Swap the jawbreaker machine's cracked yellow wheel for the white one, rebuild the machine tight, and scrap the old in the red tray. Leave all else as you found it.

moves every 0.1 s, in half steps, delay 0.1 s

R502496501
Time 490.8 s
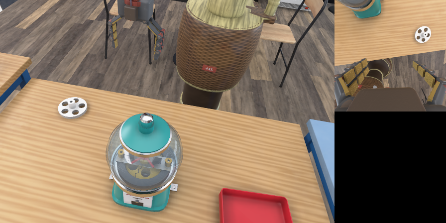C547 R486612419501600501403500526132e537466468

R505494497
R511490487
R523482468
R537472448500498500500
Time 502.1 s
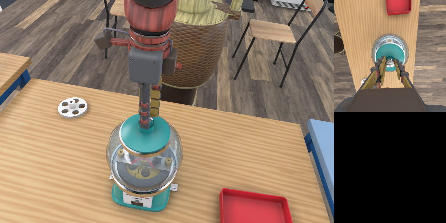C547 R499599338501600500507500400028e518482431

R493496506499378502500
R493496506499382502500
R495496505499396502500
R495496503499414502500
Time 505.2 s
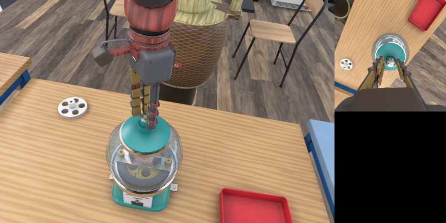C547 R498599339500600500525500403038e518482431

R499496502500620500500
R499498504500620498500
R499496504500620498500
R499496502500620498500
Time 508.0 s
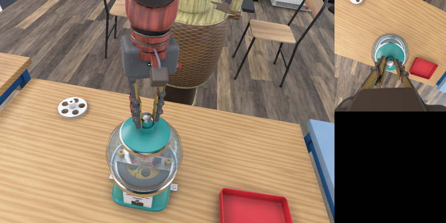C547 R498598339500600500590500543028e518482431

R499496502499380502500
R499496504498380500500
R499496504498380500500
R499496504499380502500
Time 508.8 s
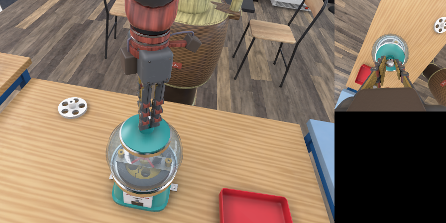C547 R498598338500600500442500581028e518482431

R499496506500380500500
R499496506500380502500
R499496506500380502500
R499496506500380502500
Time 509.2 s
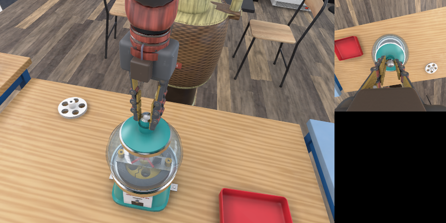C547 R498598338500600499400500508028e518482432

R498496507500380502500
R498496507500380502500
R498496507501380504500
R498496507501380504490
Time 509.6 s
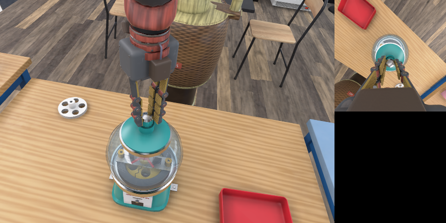C547 R499598338501600499430500428028e518482432

R498496507501380504500
R498496507500380502500
R497496505500380502500
R497496505500380502500
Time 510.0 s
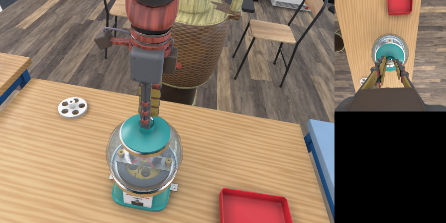C547 R499598338501600500510500400028e518482431

R497496505499380502500
R497496505499384502500
R497496505500398502500
R497496505500418502510
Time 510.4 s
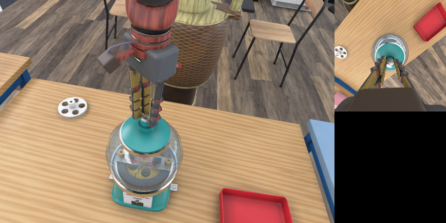C547 R499598338500600500580499439028e518482431

R497496505500452502500
hold
hold
hold
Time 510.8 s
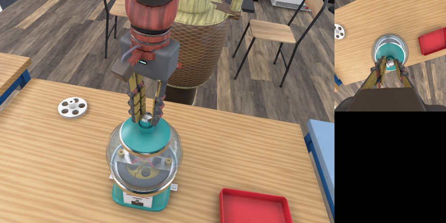C547 R498598339500600500591500458032e518482432

hold
hold
hold
R499496502500532500500
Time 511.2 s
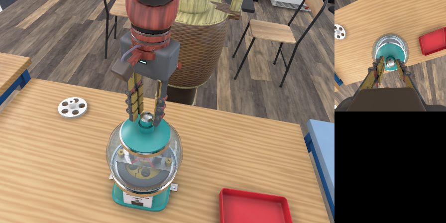C547 R498598339500600500590500457038e519482431

R499496502498568499500
R499496502498596499500
R499496502500612498500
R499498502500618498500
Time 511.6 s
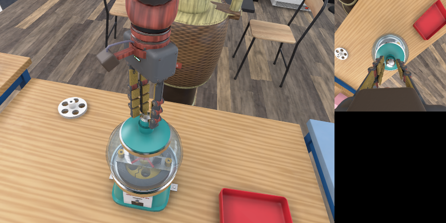C547 R498598339500600499557499418038e518482432

R499498502500620498500
R499496502500620498500
R497496503501620498500
R497496505501620498500
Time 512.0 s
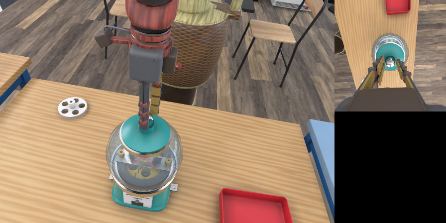C547 R498598338500600499463500407038e518482431

R499498504500620500500
R499496502500620500500
R499496502500620498500
R499496502500620498500
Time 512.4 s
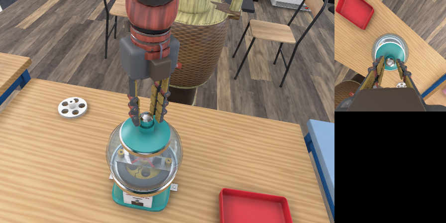C547 R498598338500600500405500469038e518482431

R499496504500620498500
R499496504500620498500
R499498502500620498500
R499498502500618498500
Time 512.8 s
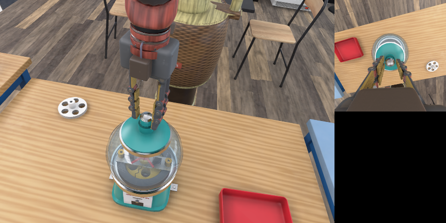C547 R498598339500600499415500553038e518482432

R499498502500618498500
R499496504500620498500
R499496504500620498500
R499496504500620498500
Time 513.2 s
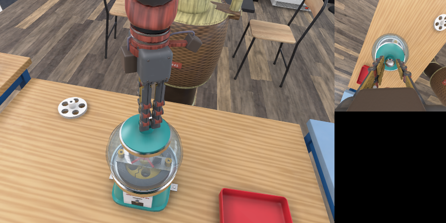C547 R498598339500600499485501599038e518482432

R499496502501620498500
R500496502501620498500
R499498502500620500500
R499496502500620500500
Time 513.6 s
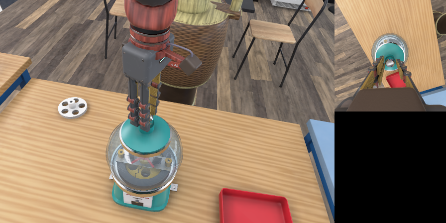C547 R498598339500600500558500581038e518482431

R500496502500616498482
R499496502498604499500
R499498502500584500500
R499496502500550500500
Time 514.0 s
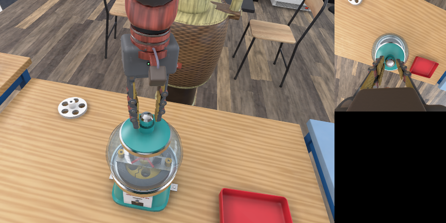C547 R498598339500600500600500509038e518482431

R499496502500514500500
R499496502500470500500
R499496504500434500500
R499496504498406500500
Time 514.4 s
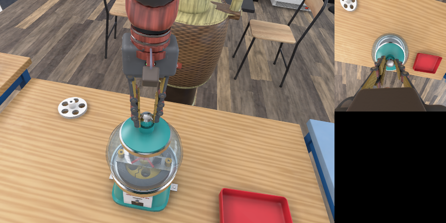C547 R499598338500600500597500524028e518482431

R499496504498388500500
R499496504500380502500
R499496504500380502500
R499496504499380502500
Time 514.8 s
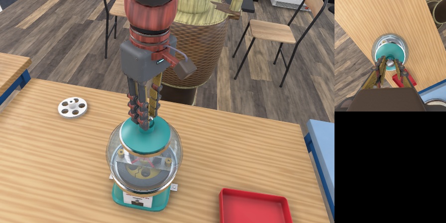C547 R498598338500600500547500588028e518482431

R499496504499380502500
R499496504499380502500
R499496504498380500500
R499496504500380500500
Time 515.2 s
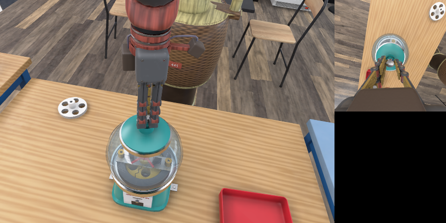C547 R498598338500600500463500593028e518482432

R499496504500380500500
R499496504500380500500
R499496504500380500500
R499496504500380502500
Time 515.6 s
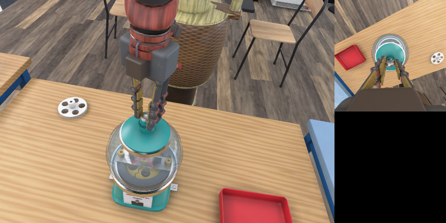C547 R498598338500600500405500531028e518482431

R499496504499380502500
R499496504500380502500
R499496504500380502500
R499496504500380502500
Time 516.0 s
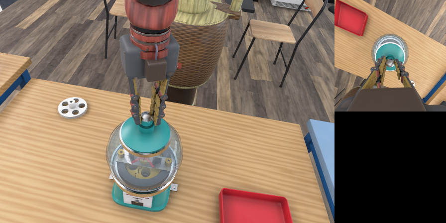C547 R498598338500600500415500447028e518482432

R499496504500380502500
R497496505500380502500
R497496505499380502500
R497496505499380502500
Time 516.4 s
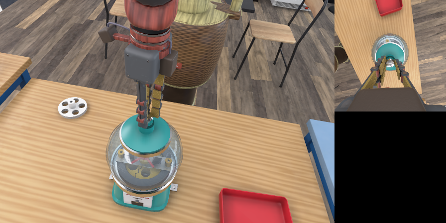C547 R499598338501600500475500403028e518482431

R497496505499380502500
R497496505499380502500
R497496505500384502500
R497496505500396502500
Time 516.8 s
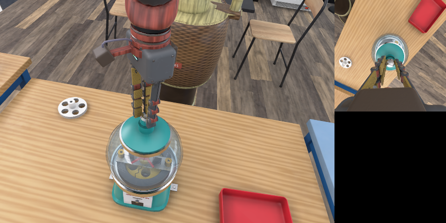C547 R499598338500600500566500425028e518482432

R497496505500416502510
R497496505500450502500
hold
hold
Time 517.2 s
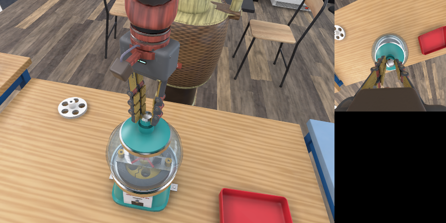C547 R499598338501600500590499457028e518482432

R497496505500500500500
R499496502
hold
hold
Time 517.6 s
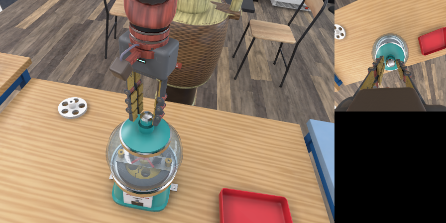C547 R498598339501600500590499457038e518482432

hold
hold
R499496504500532500500
R499496504500568500500
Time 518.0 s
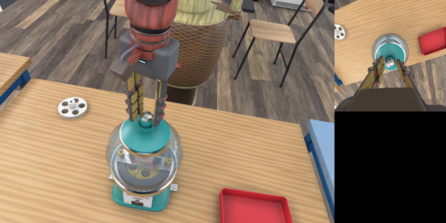C547 R498598338500600500587500450038e518482432

R499496502500596500500
R499496502498610500500
R499496502498618499500
R499496502500620498500
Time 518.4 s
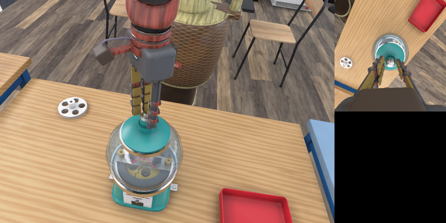C547 R499598338500600499528499404038e519482432

R499496502500620498500
R499498502500620498500
R499498504500620498500
R497496505500620498500
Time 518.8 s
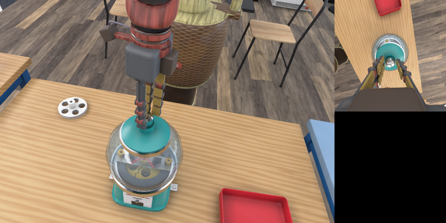C547 R498598338500600499444499417038e518482432

R499496502500620498500
R499496502500620498500
R499496502501620498500
R499496504501620498500
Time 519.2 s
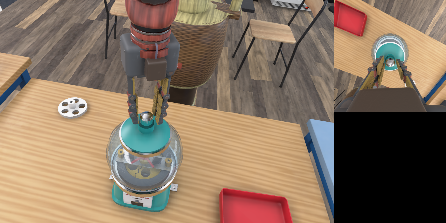C547 R498598338500600500401500490038e518482432

R499496504500620500500
R499498504500620500500
R499496502500620498500
R499496502500620498500
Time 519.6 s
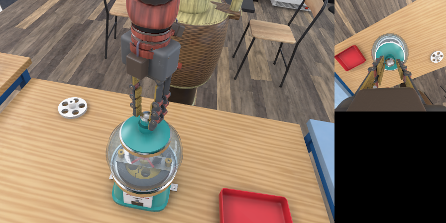C547 R498598339500600500428500570038e519482432

R499496502500620498500
R499498504500618498500
R499498504500618500500
R499496502500620500500
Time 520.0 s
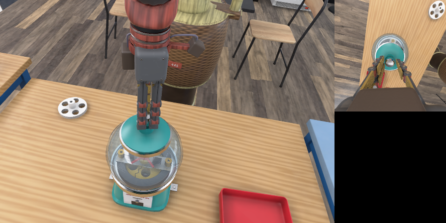C547 R498598339500600500507500600038e518482432

R500496502498620499500
R499496502498620499500
R499496504500620498500
R499496502500618498482
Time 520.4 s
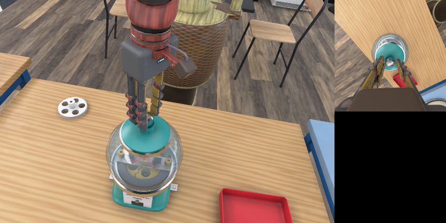C547 R499598339500600500581500559038e518482432

R499496502500604500500
R499496502500584500500
R499496502500550500500
R499498502500514500500
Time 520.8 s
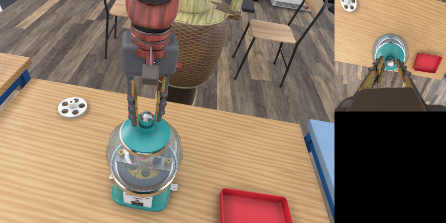C547 R498598339500600500600500502034e519482432

R499496502500470500500
R499496502500434500500
R499496502500404500500
R499496502498388500500
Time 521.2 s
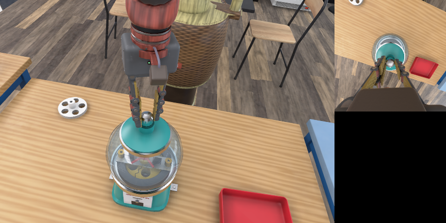C547 R498598339500600500591500542028e518482431

R499496504498382500500
R499496504500380502500
R499496504500380502500
R499496504499380502500
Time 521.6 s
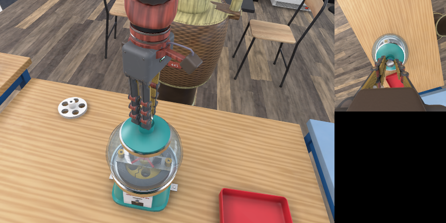C547 R498597338500600500527500596028e519482432

R499496504498380500500
R499496504500380500500
R499496504500380500500
R499496506500380500500
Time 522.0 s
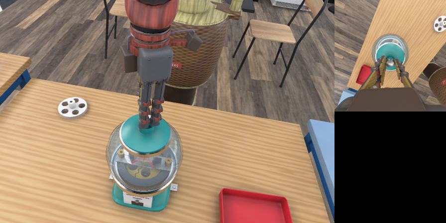C547 R498597338500600500453500588028e518482432

R499496506500380502500
R499496506500380502500
R499496506500380502500
R499496506502380501500
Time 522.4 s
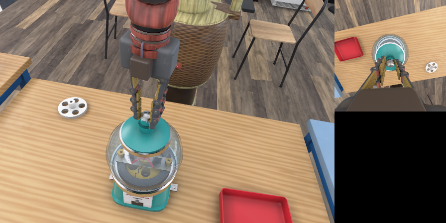C547 R498597338500600499400500510028e519482432

R499496506502380501500
R498496507500380502500
R498496507500380502500
R498496507500380502500
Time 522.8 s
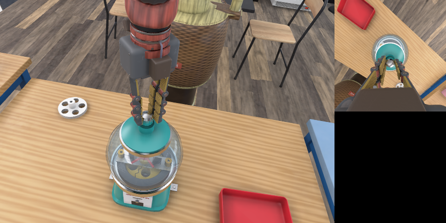C547 R499597338500600499429500430028e518482432

R498496507500380502500
R498496507500380502500
R498496507501380504500
R497496505499380502500
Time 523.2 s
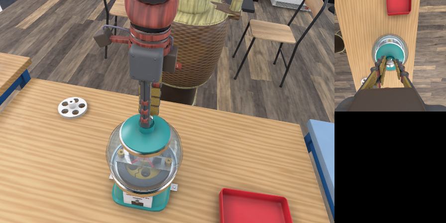C547 R499597338500600500508500400028e519482432

R497496505500380502500
R497496505500384502500
R497496505500396502500
R497496505500416502510
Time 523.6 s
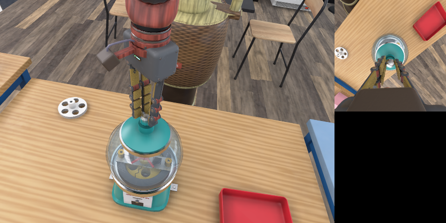C547 R499597338500600500573499432028e518482432

R497496505500450502500
hold
hold
hold
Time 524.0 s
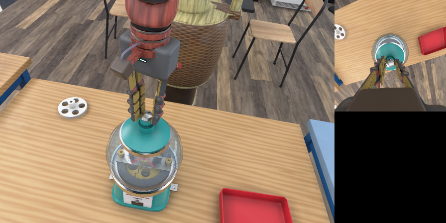C547 R498597339500600500590500457036e518482432

R500496502500500500500
hold
hold
hold
R497496503498528500500
